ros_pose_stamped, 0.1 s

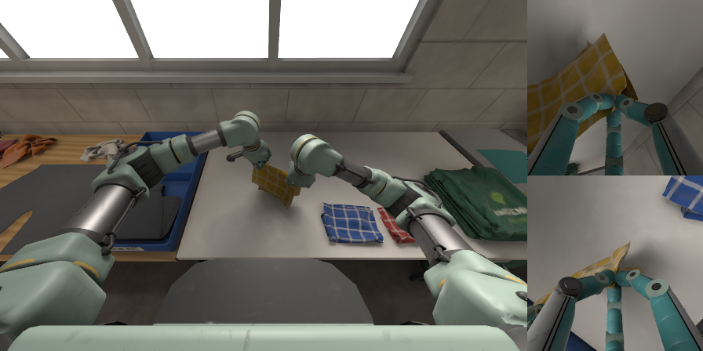R 513 -124 1004, 40 -5 -91, -90 16 -41, 2, tips 0 -9 147, 6 6 147, -10 4 147. L 611 10 1005, 38 -18 -91, 65 75 12, 2, tips 0 6 147, 8 -5 147, -8 -7 147. Base. Head 0 49. Camera 106 -1 1501, 66 0 -75, 0 -100 0
right_pose: {position: {x: 0.5126, y: -0.1245, z: 1.0044}, orientation: {x: -0.629, y: 0.750, z: -0.153, w: 0.140}}
right_gripper: {position: 0.0023}
right_thumb: {thumb_x: 0.0000, thumb_y: -0.0086, thumb_z: 0.1470}
right_index: {index_x: 0.0060, index_y: 0.0057, index_z: 0.1469}
right_middle: {middle_x: -0.0097, middle_y: 0.0044, middle_z: 0.1468}
left_pose: {position: {x: 0.6112, y: 0.0103, z: 1.0054}, orientation: {x: 0.351, y: 0.912, z: -0.015, w: 0.213}}
left_gripper: {position: 0.0017}
left_thumb: {thumb_x: 0.0000, thumb_y: 0.0064, thumb_z: 0.1474}
left_index: {index_x: 0.0084, index_y: -0.0053, index_z: 0.1472}
left_middle: {middle_x: -0.0079, middle_y: -0.0066, middle_z: 0.1469}
base: {forward: 0.0000, left: 0.0000, turn_left: 0.000}
head: {pan: 0.000, tilt: 0.849}

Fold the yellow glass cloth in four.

right_pose: {position: {x: 0.5378, y: -0.1386, z: 1.0071}, orientation: {x: -0.674, y: 0.700, z: -0.175, w: 0.161}}
right_gripper: {position: 0.0267}
right_thumb: {thumb_x: 0.0000, thumb_y: 0.0160, thumb_z: 0.1311}
right_index: {index_x: -0.0230, index_y: -0.0134, index_z: 0.1215}
right_middle: {middle_x: 0.0191, middle_y: -0.0106, middle_z: 0.1233}
left_pose: {position: {x: 0.6174, y: 0.0120, z: 1.0082}, orientation: {x: 0.284, y: 0.927, z: -0.021, w: 0.244}}
left_gripper: {position: 0.0287}
left_thumb: {thumb_x: 0.0000, thumb_y: -0.0195, thumb_z: 0.1300}
left_index: {index_x: -0.0219, index_y: 0.0127, index_z: 0.1219}
left_middle: {middle_x: 0.0199, middle_y: 0.0112, middle_z: 0.1226}
base: {forward: 0.0000, left: 0.0001, turn_left: 0.000}
